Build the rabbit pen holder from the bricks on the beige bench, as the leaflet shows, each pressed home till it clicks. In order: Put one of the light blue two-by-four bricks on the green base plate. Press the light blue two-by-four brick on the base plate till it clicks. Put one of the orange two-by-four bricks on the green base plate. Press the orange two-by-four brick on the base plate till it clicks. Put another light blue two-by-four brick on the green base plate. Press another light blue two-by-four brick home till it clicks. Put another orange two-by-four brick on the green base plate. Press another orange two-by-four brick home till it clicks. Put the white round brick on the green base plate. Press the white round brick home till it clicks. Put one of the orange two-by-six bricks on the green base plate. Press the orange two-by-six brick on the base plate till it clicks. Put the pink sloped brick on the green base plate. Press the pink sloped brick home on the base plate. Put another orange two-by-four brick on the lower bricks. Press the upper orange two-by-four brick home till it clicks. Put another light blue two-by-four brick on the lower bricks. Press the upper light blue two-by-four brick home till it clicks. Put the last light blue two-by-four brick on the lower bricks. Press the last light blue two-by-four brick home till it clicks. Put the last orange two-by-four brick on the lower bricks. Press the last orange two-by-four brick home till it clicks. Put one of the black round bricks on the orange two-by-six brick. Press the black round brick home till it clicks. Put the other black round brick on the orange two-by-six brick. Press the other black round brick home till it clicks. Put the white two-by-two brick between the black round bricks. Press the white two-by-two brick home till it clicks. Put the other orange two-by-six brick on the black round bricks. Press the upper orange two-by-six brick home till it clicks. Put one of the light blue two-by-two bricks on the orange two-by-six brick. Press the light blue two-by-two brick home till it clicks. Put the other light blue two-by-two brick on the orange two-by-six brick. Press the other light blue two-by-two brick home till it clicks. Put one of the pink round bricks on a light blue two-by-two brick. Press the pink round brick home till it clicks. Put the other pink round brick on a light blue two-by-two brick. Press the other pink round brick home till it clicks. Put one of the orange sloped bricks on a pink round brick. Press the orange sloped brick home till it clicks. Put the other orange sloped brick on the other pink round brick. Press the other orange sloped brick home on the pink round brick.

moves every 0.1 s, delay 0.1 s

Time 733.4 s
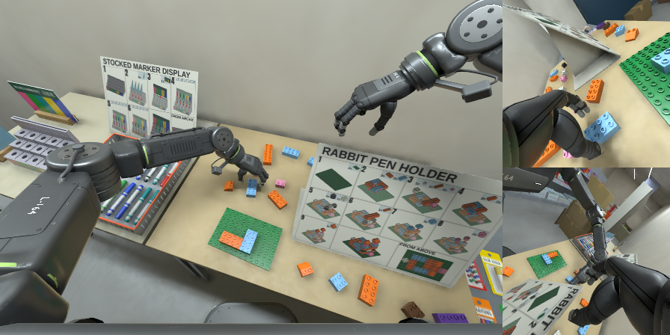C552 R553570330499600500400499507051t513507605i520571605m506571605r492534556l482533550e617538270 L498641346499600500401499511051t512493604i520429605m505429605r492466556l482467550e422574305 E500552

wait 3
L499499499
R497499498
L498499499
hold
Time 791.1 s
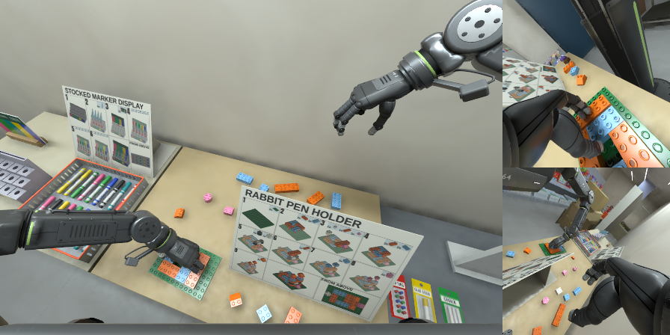C552 R553570331499600500400499507051t513507605i520571605m506571605r492534556l482533550e617538271 L451665288497600502409496540046t513491604i520431606m506432605r492467555l482468550e382572274 E500552

L499501499
Lm500496501
L499500499i500497500
L499500499m499496501
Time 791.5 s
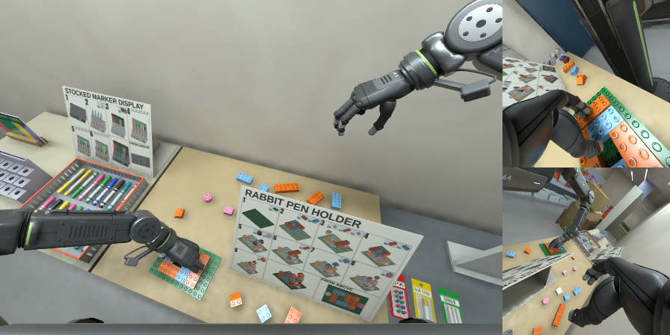C552 R553570330499600500400499507051t513507605i520571605m506571605r492534556l482533550e617538271 L450665288496600502409495540047t513491604i519431606m506431606r492467555l482468550e382572274 E500552

L499499499t499501501i501497500m499496501
Lt499502500i501496499m499495500
L499500500
L499500500t500501500
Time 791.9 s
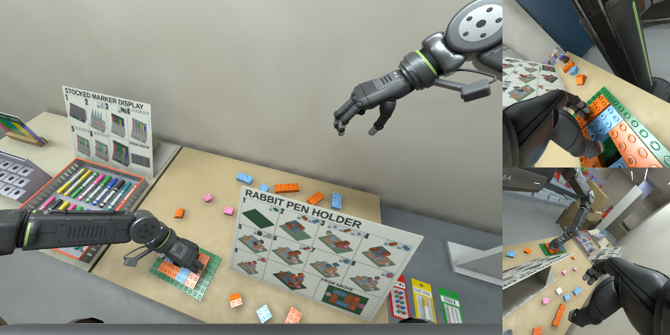C552 R553570330499600500400499507051t513507605i520571605m506571605r492534556l482533550e617538271 L450665288495600503409495540050t513492605i520428606m505429606r492467555l482468550e381572274 E500552

L498500500i500499500
L499498500i500501500
L499495500i500503500m500499500
L498492500500500501500m500501500
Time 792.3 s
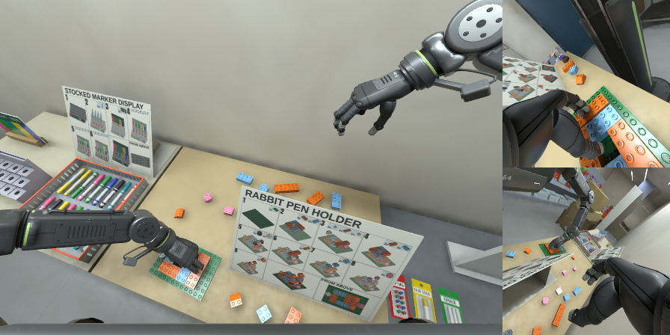C552 R553570330499600500400499507051t513507605i520571605m506571605r492534556l482533550e617538271 L450665288495600503409494540054t512493605i520426605m505426606r492467555l482468550e381572274 E500552

L494491500501500503500m501503499
L493493500501500504500
L495498500m500502500
L498503500
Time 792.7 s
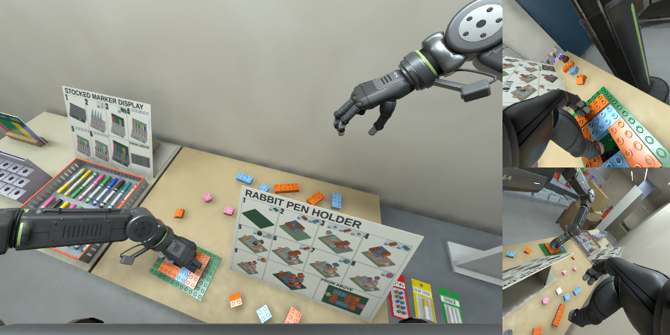C552 R553570330499600500400499507051t513507605i520571605m506571605r492534556l482533550e617538271 L448662288493600503409492540052t512493605i520429605m506428605r492467555l482468550e380570273 E500552

L499506499
L500509499
L500512499
L500513499
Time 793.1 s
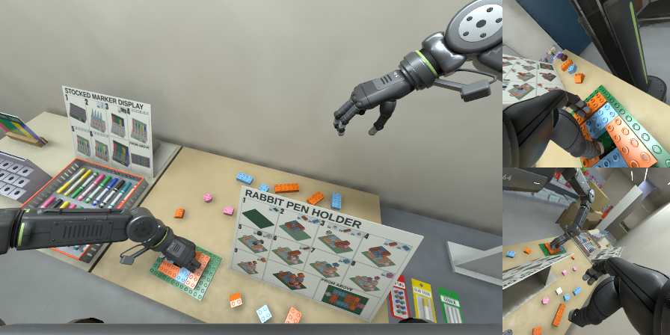C552 R553570330499600500400499507051t513507605i520571605m506571605r492534556l482533550e617538271 L448664288491600503409491540051t512493605i520429605m505429605r492467555l482468550e381571273 E500552

L499515499
L499515499
L498513500i500495502m501493501e505504506
Li500493503m501491502
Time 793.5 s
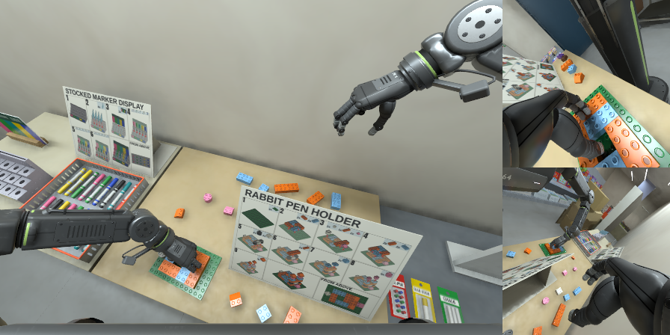C552 R553570331499600500400499507051t513507605i520571605m506571605r492534556l482533550e617538272 L448665289493600503409492540046t512493605i520434604m505435604r492467555l482468550e381572274 E500552

Li500491503m501490502
L499500500500500500500t500498500i500492502m500491502
Li500491502
Li500490501
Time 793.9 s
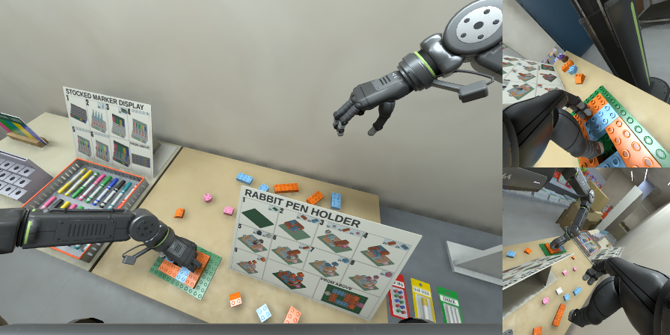C552 R553571331499600500400499507051t513507605i520571605m506571605r492534556l482533550e617538272 L448665289494600502409494540046t513492605i520435605m505431605r492467555l482468550e381572275 E500552

Li500491500
hold
Li500493499
L500502499t500502500i500493499m500496501
